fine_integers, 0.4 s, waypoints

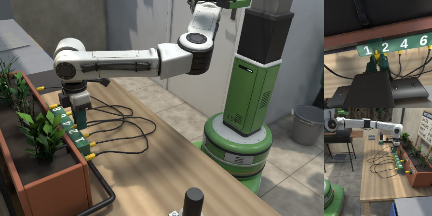R 883 70 112, -1 0 -100, 0 -100 0, 13. Base. Camera 1109 761 613, -52 -67 -53, -80 59 5
88312,6962,11222,31383,29,-135,1264,0,0,0

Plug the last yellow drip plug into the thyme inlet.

89009,6853,11011,31398,-24,-63,48,3,0,1
